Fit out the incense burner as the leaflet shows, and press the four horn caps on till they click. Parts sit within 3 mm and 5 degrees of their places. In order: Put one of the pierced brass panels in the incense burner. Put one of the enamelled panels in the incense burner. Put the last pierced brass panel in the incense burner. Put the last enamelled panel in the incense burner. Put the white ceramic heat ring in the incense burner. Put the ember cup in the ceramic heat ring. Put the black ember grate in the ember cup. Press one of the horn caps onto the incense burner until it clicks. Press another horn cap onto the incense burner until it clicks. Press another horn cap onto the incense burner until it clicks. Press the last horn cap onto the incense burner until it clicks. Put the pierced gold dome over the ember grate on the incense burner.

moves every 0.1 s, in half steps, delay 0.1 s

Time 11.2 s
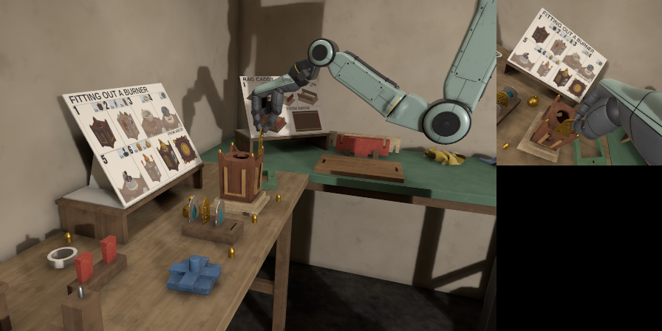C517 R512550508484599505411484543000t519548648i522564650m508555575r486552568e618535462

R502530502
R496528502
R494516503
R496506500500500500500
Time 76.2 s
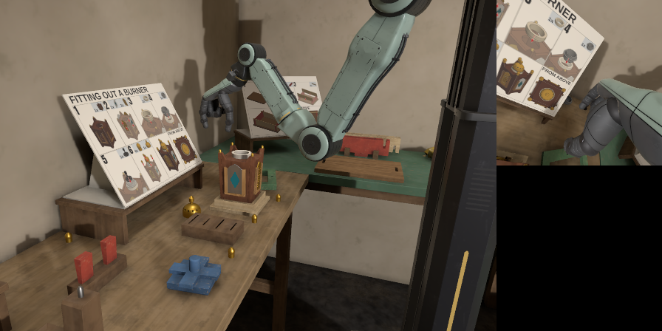C517 R473559552498600500416499553049t520510648i519603650m508553589r487548579e551557497

R437546569474516523500
R436558561474516523500
R435568553477516525500
R436574543479516524500
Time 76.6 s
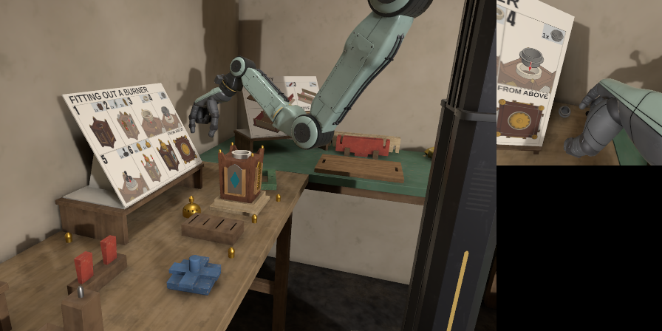C517 R458568567482596479422499563049t520510648i519602650m508553589r487548579e547551507

R441576533479516524500
R446580526479516526500
R454580519483516524500
R461576512486514520500
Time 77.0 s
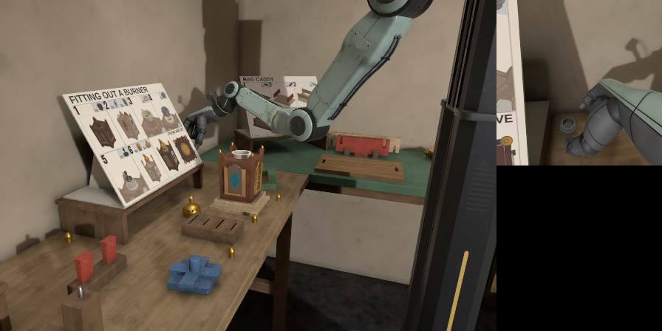C517 R444584574463586465430499571049t520510648i519602650m508553589r487548579e545548513

R470560505490512517500
R482542498493508513500
R491526495497506506500
hold
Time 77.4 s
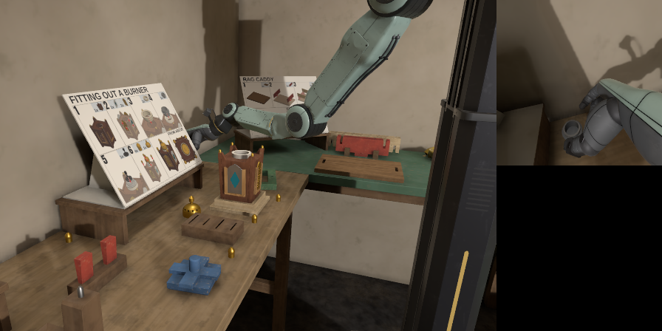C517 R437596576450577460436498577049t520510648i519602650m508553589r487548579e544546515

R498506496
R496504498
hold
hold
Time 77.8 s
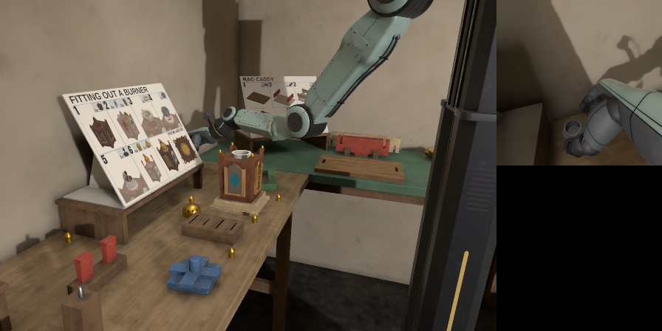C517 R436598576449576460437498578049t520510648i519602650m508553589r487548579e544546514

R500500500
hold
Rt500502500i500499500
R498506498500502500500t500505500i500495500
R493516495500504500500t500506500i500494500
R491526493500506500500t500505500
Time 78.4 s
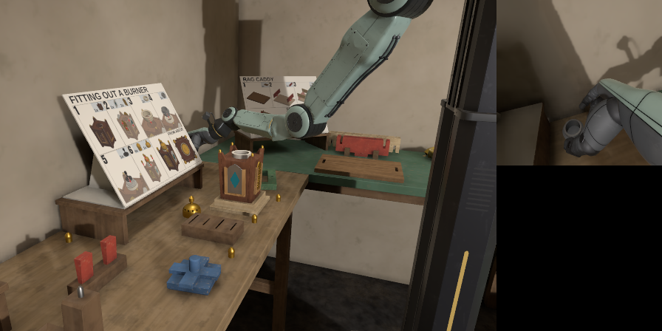C517 R436598576449577461437498578047t520511648i519601650m508553589r487548579e543546514

R491528495t500514499i501487499m500500497r500500498
R491526495t500502500i500498500m500500501r500500501
R494522497t500498501i500502501r500500501
R496514496
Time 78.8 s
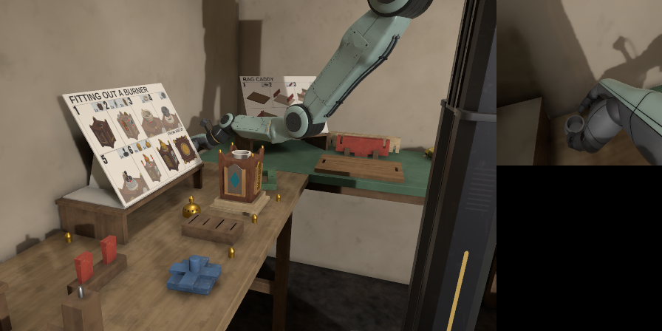C517 R434604575448576462439498580030t520522648i520590649m508553588r487548578e542546514

R498506496i500503500
hold
R500500500
hold
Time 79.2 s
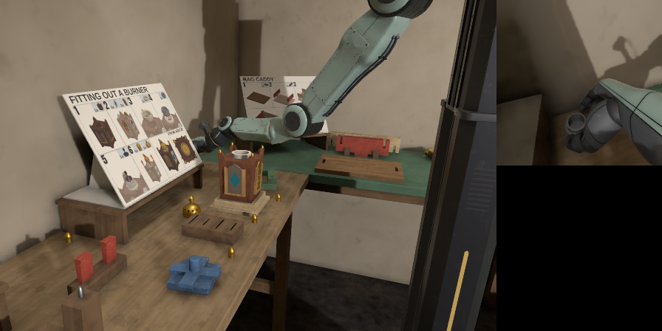C517 R433606574448576462440498580040t520516649i520596650m508553590r487548580e541545514

R498500500
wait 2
Rt500501500
Rt500505500i500496500
Rt500506500i500495500
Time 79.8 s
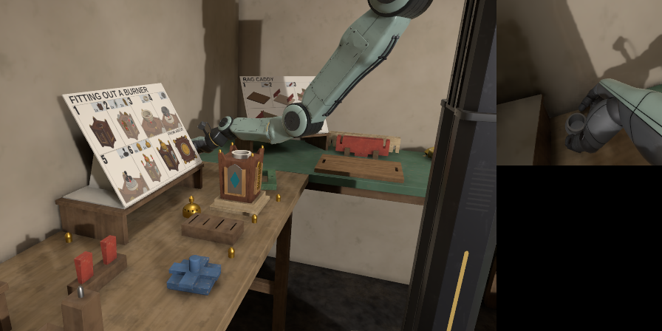C517 R433606574448577462440498580039t520517649i520596650m508553590r487548580e541545514

Ri500495500
Rt500504500i500495500
Rt500504500i500495500
Rt500504500i500495500
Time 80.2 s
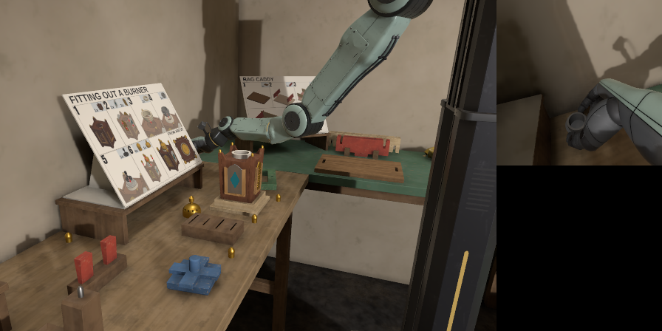C517 R433606574448576462440498580030t520522649i520590650m508553590r487548580e541545514

Rt500503499i500498500m500500499
Rt500506499i500495499m500500497r500500498
R502500500m500500496r500500497
R502498500t500506499i501493499m500500496r500500496
R502496502t500507499i501493499m500500496r500500497
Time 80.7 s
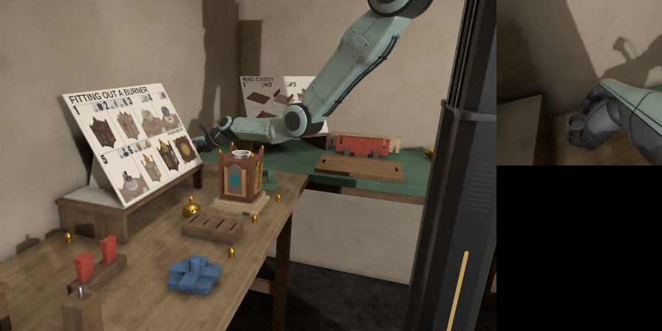C517 R433606574448576462440498580025t520526649i520587650m508553586r487548578e541545514

R502494502t500508499i501492499m500500496r500500497
R506486501t500509499i501491499m500500497r500501497
R510476503500498500500t501510498i501490498m500500497r500501497
R522462502500494500500t501512498i501488498m500500497r500501497
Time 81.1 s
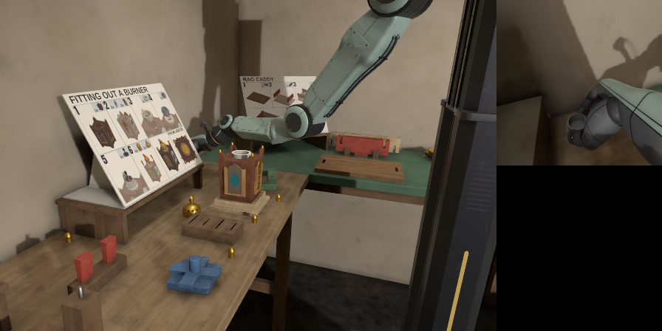C517 R434604575448577462439498580024t520526649i520586650m508553582r487549573e542546513

R536450498500490500500t501513498i501487498r500501497
R551438488500486500500t501514497i502486497m500501498
R558428480498482500500t501515497i502485497m500501498r500501498
R563426473498480500500t501516497i502484497m500501497r500501498
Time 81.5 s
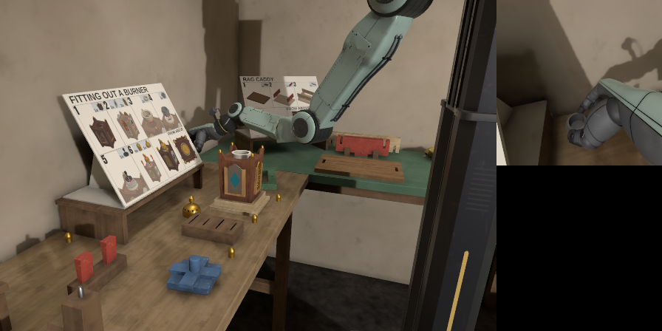C517 R443592573451577459433498575024t520527649i520586650m508553579r487550570e548550511

R567428467498480500500
R566430463498480500500
R566432459498478500500
R563432455498478500500
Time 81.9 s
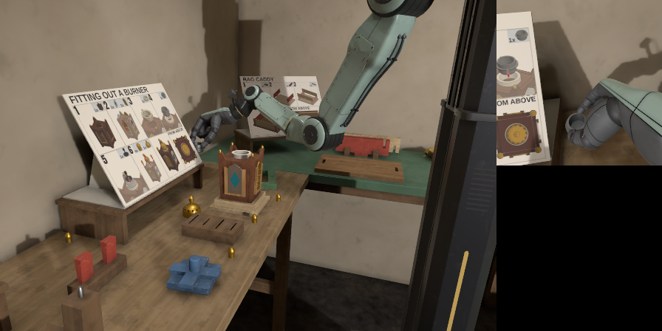C517 R458576566457577453424497565024t519527649i519585650m508554576r486551568e555554508

R561434455498478500500
R561438449498478498500
R562442443498478498500
R562450437498478500500
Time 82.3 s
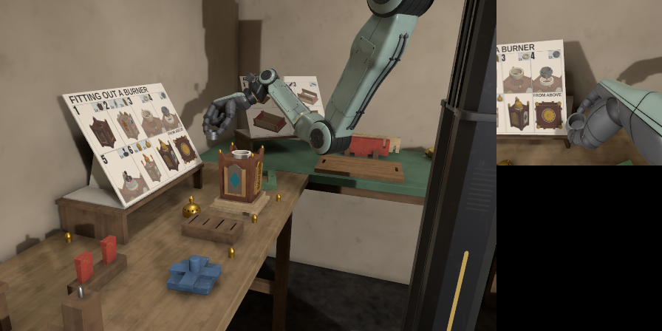C517 R472562555464577447415497553024t519527649i519585650m508554576r486551568e561556506

R559462431496480500500t502516497m500500499r500501499
R554472428496480498500
R554480422498478498500
R551492418498484500500
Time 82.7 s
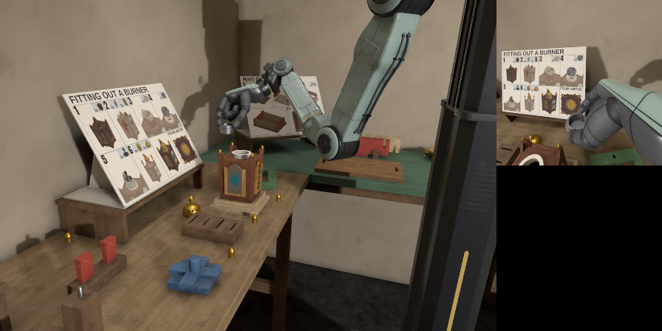C517 R486554539472577443409497541024t519527649i519586650m508554575r486552568e565559502

R547504412498492500500
R537512413
R526520425
R518522444
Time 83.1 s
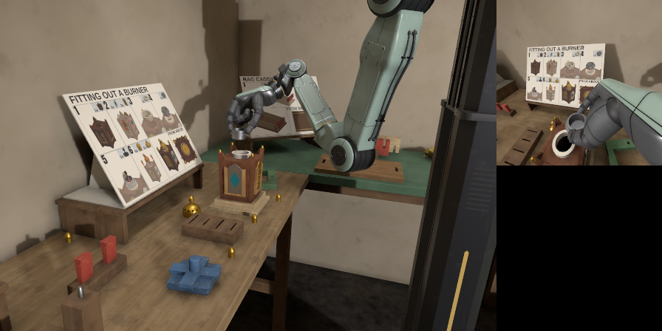C517 R495555521475577441407497536024t520527649i519586650m508554575r486552567e573564489

R508518463
R504512479t502511498i502488498
R501506492498498500500t502507499i501492499
Rm500500501
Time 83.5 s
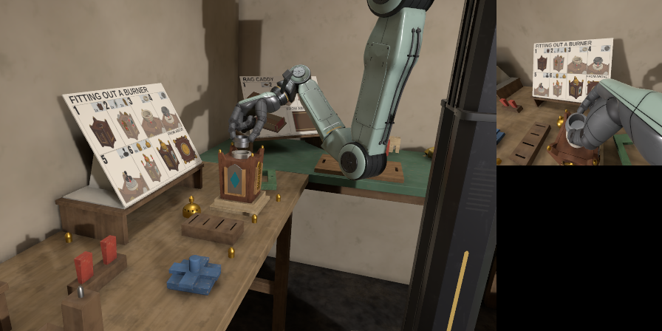C517 R497559514475577441407498536024t520527649i520586650m508554575r486552567e577565480

R500500498t501507499
Rr500499501
hold
hold
R502508498
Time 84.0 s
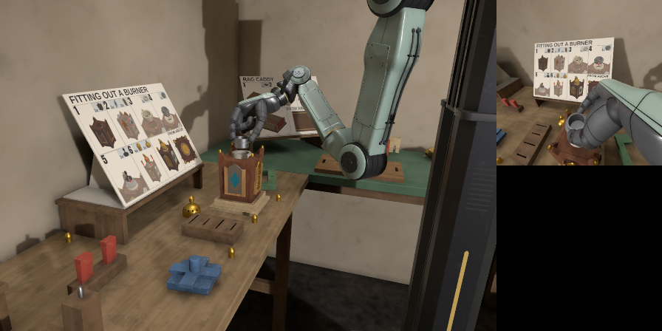C517 R497559513475576440407498535025t521526649i519586650m508554576r487551568e578565479

R502514498500500498500
R502514500
R500510500
R500508500
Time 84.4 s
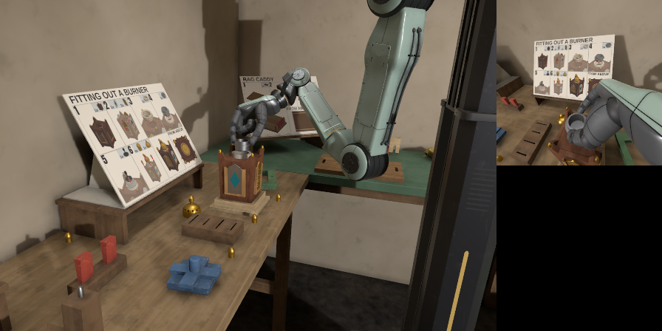C517 R498561513476576440406499535025t521526649i519586650m508554576r486551568e578566478

hold
R500502500
hold
R500504498
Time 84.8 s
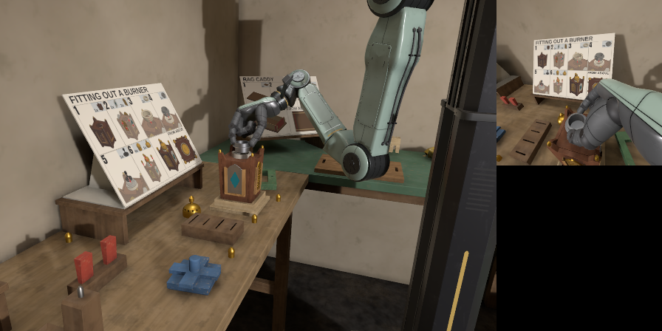C517 R498562513476576440407498535025t521526649i519586650m508554576r486551568e579566478

R500508498
R500512500
R500516500
R500518500t500509498i501491498
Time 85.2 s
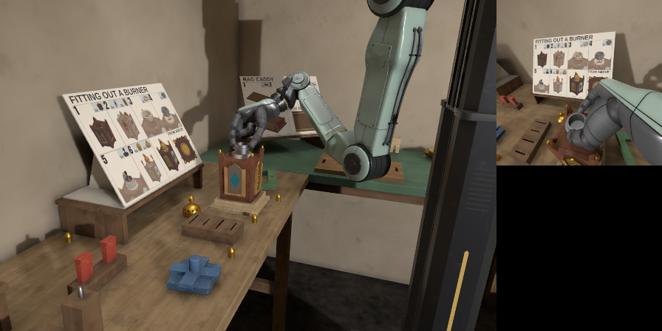C517 R497564513476576440406499535025t521527649i519586650m508554576r486551568e579566477

R500516500t500508498i501492498
R500510500
Rt500508499
Ri501491499
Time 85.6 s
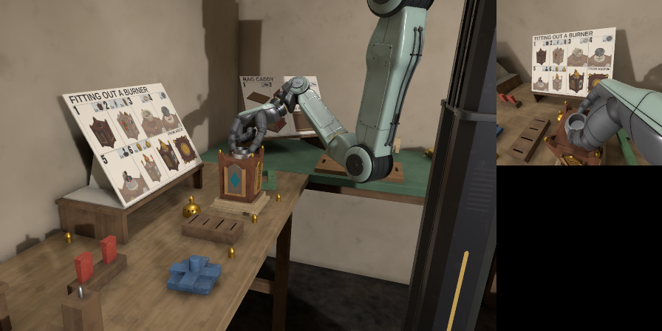C517 R497568513476576440406499535025t520526648i519586650m508554576r486551568e580566475

Rt500510498i501490498
Rt501512498i502488498r500501499
Rt501508499i501492499
Rt501506499i501494499
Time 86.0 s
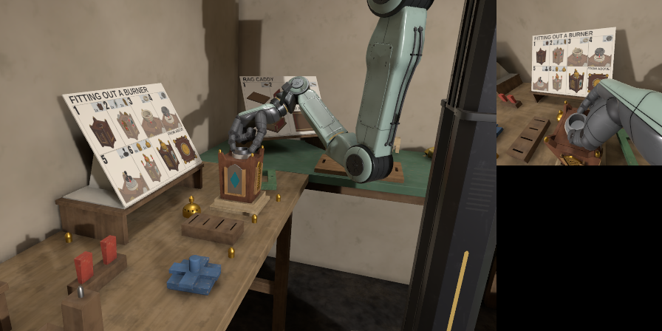C517 R497568513476576440407499535024t519527649i520585650m508554576r486551568e580566475

R500498502t500502500i500498500r500499501
R498498502t500499500i500500499r500499501
R498498502i500501500
R500498500t500499500
